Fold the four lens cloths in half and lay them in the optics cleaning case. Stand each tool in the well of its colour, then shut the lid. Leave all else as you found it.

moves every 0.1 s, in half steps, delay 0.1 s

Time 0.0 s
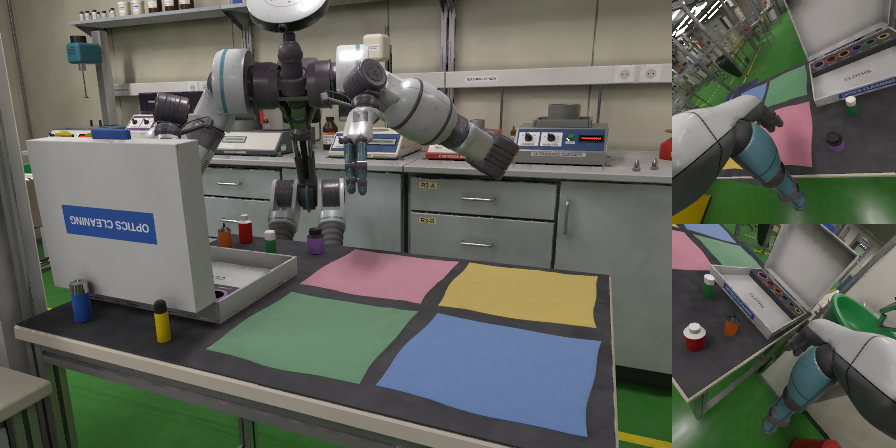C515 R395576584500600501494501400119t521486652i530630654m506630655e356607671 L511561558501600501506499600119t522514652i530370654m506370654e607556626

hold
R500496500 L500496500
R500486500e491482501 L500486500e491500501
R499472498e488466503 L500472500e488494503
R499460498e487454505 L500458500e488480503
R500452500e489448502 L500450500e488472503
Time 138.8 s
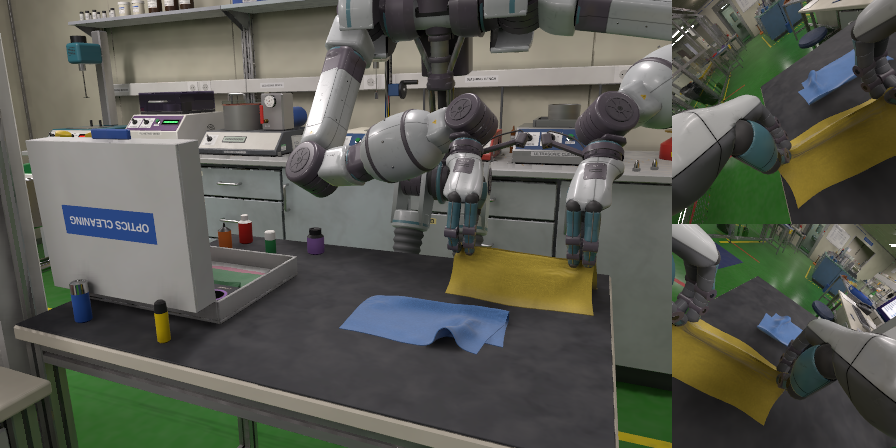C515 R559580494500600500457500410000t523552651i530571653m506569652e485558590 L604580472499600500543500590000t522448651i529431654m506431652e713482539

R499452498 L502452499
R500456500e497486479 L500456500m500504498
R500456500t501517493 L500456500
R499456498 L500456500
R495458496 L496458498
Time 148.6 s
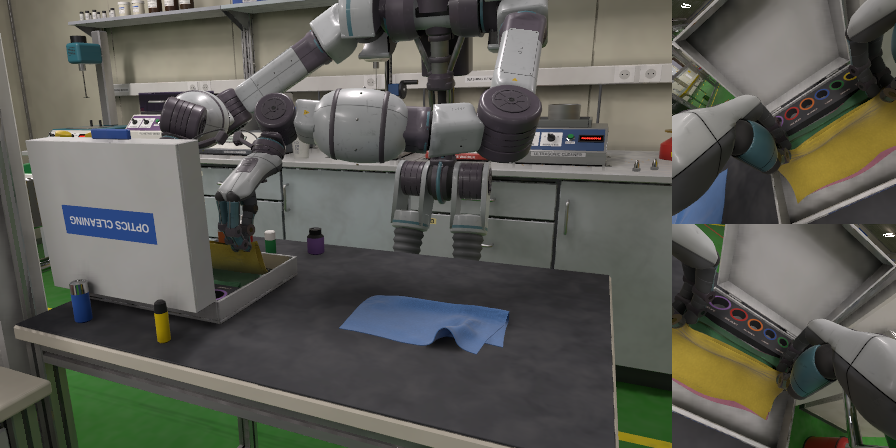C515 R409579520500600500457500410000t523552651i530571653m506569652e419525659 L454579499500600500543500590000t522448651i529431654m506431652e581527513

R492516482 L492514482
R492516482 L492516482
R489516481 L492516482
R491514480 L491516480
R491514480 L491514480e492494498
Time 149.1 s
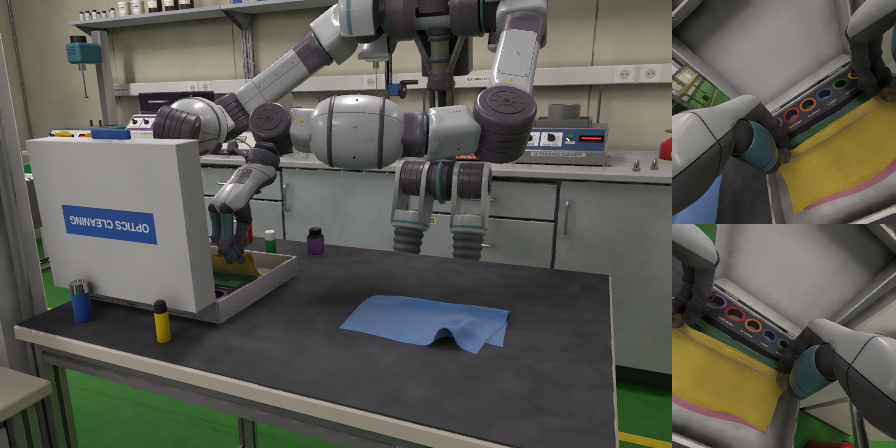C515 R406584514500600500457500410000t523552651i530571653m506569652e421528653 L451583493500600500543500590000t522448651i529431654m506431652e579528514

R492512482 L492514482
R494512485 L493512483
R496510489 L496510489
R496506493 L496504493
R498502497 L498502497
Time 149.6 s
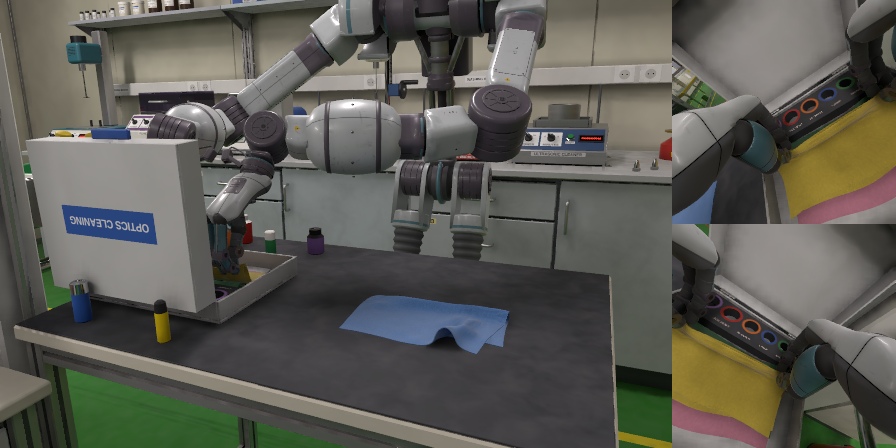C515 R405587510500600500457500410000t523552651i530571653m506569652e422530649 L449587489500600500543500590000t522448651i529431654m506431652e577527514

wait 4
Rt501516494i499488496
Rt501513496i499490497m500498500 Lt502487495i500510496m500502499
Rt500512496m500499500 Lt500499500i500502499m500498501
Rt500507498i500493498m501500500 Lt499510502i500496501m500495502
Rt499497500i500498500m500503501 Lt499511502i500495501m500494502
Rt499491502i500502501m500504502 Lt500510501i500495501
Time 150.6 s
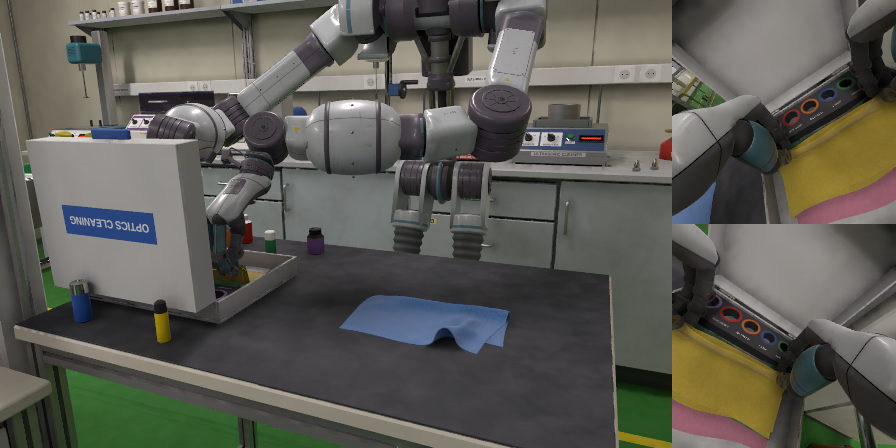C515 R404587510500600500457500410000t523551651i530571654m506570653e422530648 L449587489500600499543500590003t521452652i530429654m506428654e576527514

Rt499490502i500503501m500504502 Lt500504500i500498500m500499500
Lt500501500
Rm500501500 Lt500502500i500498500m500498500
Rt500496500i500504500m500503500 Lt500503500i500497500m500497500
R500498500t500497500
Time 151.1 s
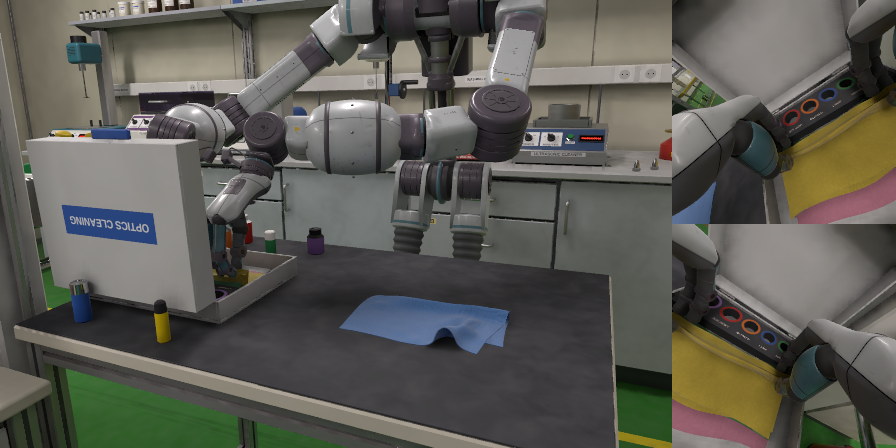C515 R404587510500600500457500410012t521541653i530574655m506574655e422530648 L449587489500600499543500590013t521459653i530425654m506425654e576527514

Re496492500 L500498500
Lt500502500i500498500m500498500
Rt500497500i500503500m500504500 Lt500503500i500497500m500497500
hold
hold
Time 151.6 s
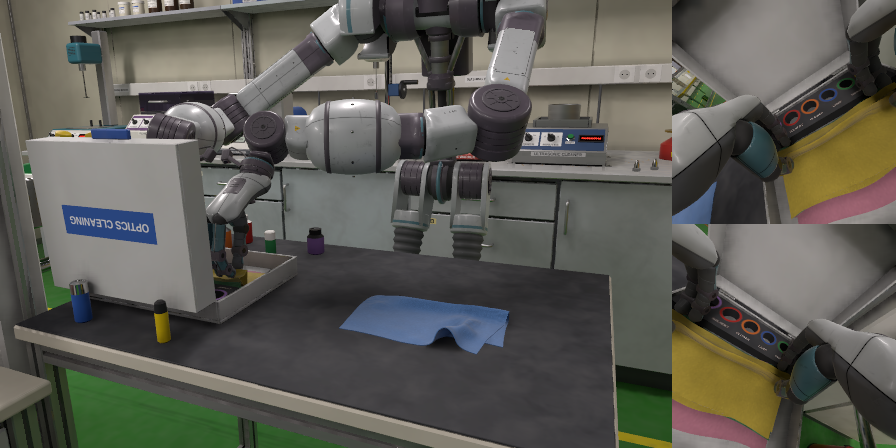C515 R404587510500600500457500410021t521537653i530579655m506579655e422529648 L449587489500600500543500590022t521463653i530421654m506421654e576527514

hold
hold
Rt500499500i500501500 Lt501502500i500498500m500498500
R500498500t500497500i500503500m500503500 L500498500t501503500i500497500m500497500
R500494500t500499500i500501500m500501500 L500494500t500502500i500498500m500498500
R500492500t500496500i500503500m500503500 L501492502t500504500i500496500m500496500
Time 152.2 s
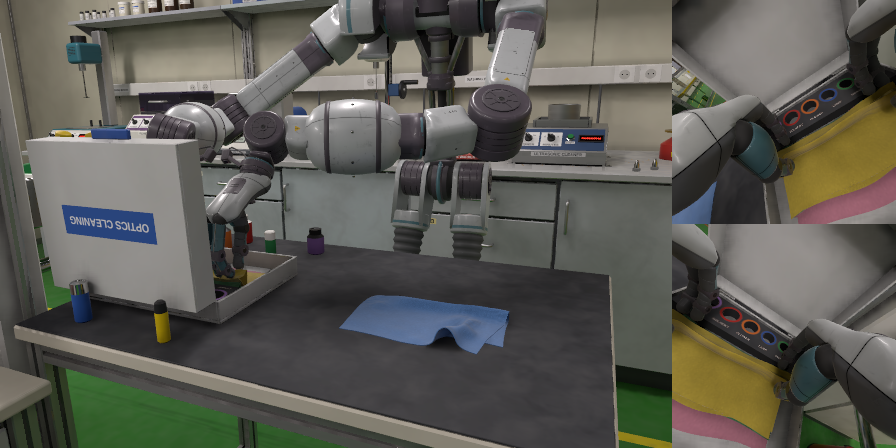C515 R404587510500600500457500410026t521535653i530581655m506581655e422529648 L449587489500600499543500590027t521466653i530418654m506418654e576527514

R501488502t500499500i500501500m500501500 L501490502t500502500i500498500m500498500
R504482502t500496500i500504500m500504500 L504482502t500504500i500496500m500496500
R507474500t500499500i500501500m500501500 L507472500t500502500i500498500m500498500
R512468500t501496500i500504500m500504500 L509466499t500503500i500498500m500498500
R512464500t501499500i500501500m500500499 L512464500i500498500m500498500
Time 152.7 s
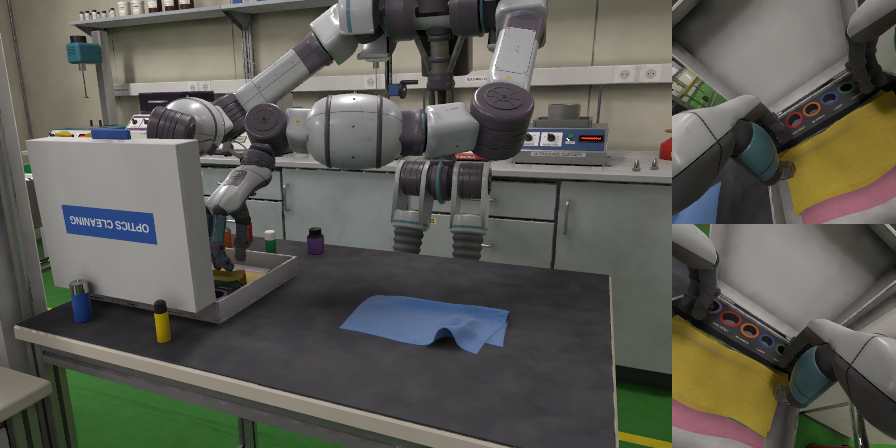C515 R405582510500600500457500410034t521531653i530585655m506585655e421528649 L450582489500600499543501590036t521470653i530414654m506414654e577526513

R510468501t500497500i500503500m500503500 L512468500e510486485
R507476500t500498500m500502500 L509478499
R504488500 L504490500
hold
hold
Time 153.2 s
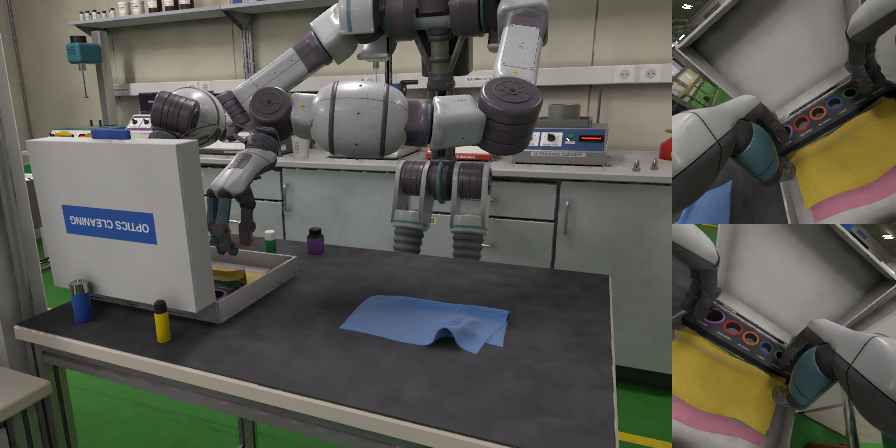C515 R408575510500600500457500410040t521528653i530588655m506588655e419526649 L452575489500600499543501590039t521472653i530412654m506412654e580523511

hold
R507498496500498500500 L509498495500502500500
R518498492500494500500 L518496492500506500500
R535496484500492500500 L534496482500510500500
R548494479500490500500 L549496476500512500500
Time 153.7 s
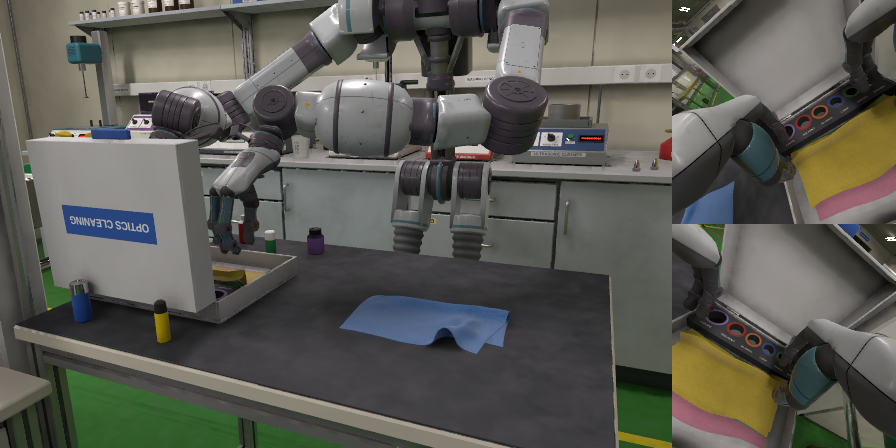C515 R410575509500600500459500409040t521528653i530588655m506588655e420526648 L455575488500600499545501589040t521472653i530412654m506412654e582523510

R561492473500486500500 L563494470503516501500e575490474
R571492470500482500500 L570492465503520501500e586484472
R575492465500480500500 L577490461500522500500e593482473
R581492464500478500500 L582494461500524500500e598482477
R583494463500478500500 L585496459502526499500e600480480
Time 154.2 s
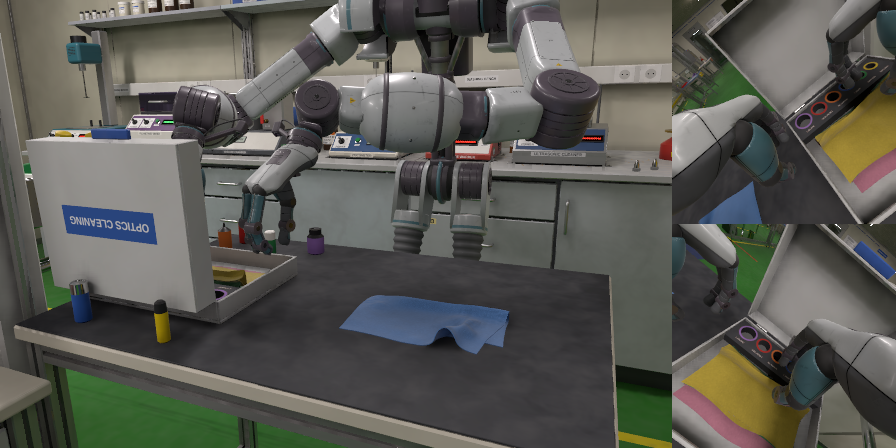C515 R425573502500600500472500404040t521528653i530588655m506588655e422529641 L471573480500600499558501581040t521472653i530412654m506412654e602520503

R582492461500478500500 L582492458502526499500e598474484
R578494463502478499500 L577494461503526501500e589474489
R575498465502476499500 L574498463501524502500e582474493
R568498466500476500500 L569500464500524500500
R567502467500474500500 L565500464502526499500
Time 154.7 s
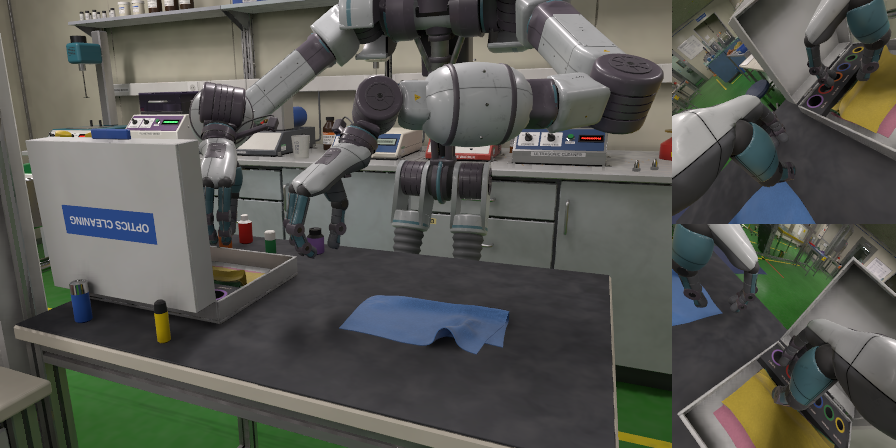C515 R449572491500600501495501400040t521528653i530588655m506588655e426532629 L494572469500600499577501564040t521472653i530412654m506412654e627514499

R568500466499472498500 L564500462502530499500
R571502463499470498500 L566502459501532502500
R573502459500468500500 L570504457501532502500
R575502458500466500500 L571504456502534499500
R571502456500464500500 L570504454502536499500
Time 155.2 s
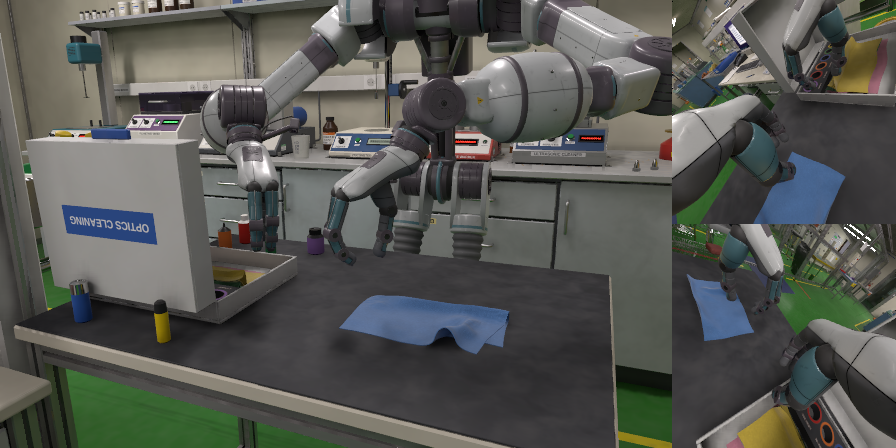C515 R468572481499600500523500403040t521528653i530588655m506588655e431534616 L512572458500600499592501539040t521472653i530412654m506412654e644507499

R570504457500462500500 L567504456500536500500e534474498
R570504457499464498500 L562506456500536500500
R568504458499464498500 L561506457502536499500
R563506461500464500500 L557506459502534499500
R558504461500466500500 L552506462500532500500
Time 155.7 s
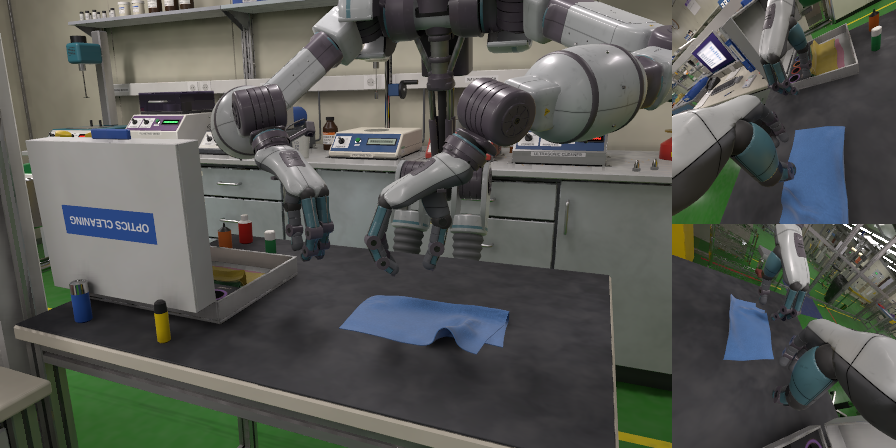C515 R486573469500600500554500416040t521528653i530588655m506588655e439533599 L529573447500600500600500506040t521472653i530412654m506412654e652502499

R555506463500470500500 L542508466500530500500
R550506466500472500500 L534508471501528497500
R540506469500474500500 L525506476501524497500
R533508473499476498500 L517506481499522498500
R528512477500480500500 L510512485499518498500
